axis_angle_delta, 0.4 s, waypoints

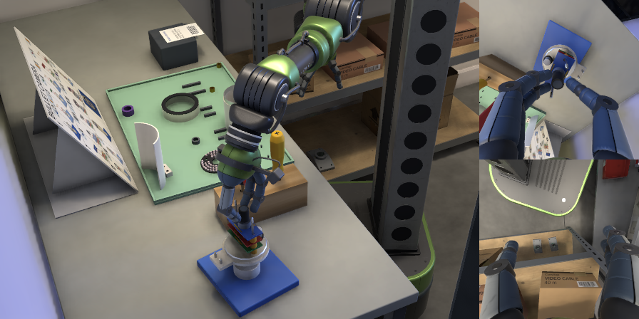R 116 -245 656, 6 15 -99, 91 40 12, 126, tips 0 -75 146, 12 74 147, -12 74 147. L 343 732 1043, -1 -2 -100, 60 80 -3, 22, tips 0 20 146, 12 -19 147, -12 -19 147. Base. Camera 298 1639 1902, 4 -77 -63, -100 -1 -4

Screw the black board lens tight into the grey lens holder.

right position: 0.0 0.0 0.0; rotation: 0.88 -0.48 0.03 0.1; index: 0.0 0.0 0.0; middle: 0.0 0.0 0.0
left position: 0.1 -0.2 -0.2; rotation: 0.00 0.01 -1.00 36.7; gripper: 0.9; thumb: 0.0 -0.6 -0.1; index: 0.0 0.4 0.0; middle: 0.0 0.6 -0.1
base: 0.0 0.0 0.0
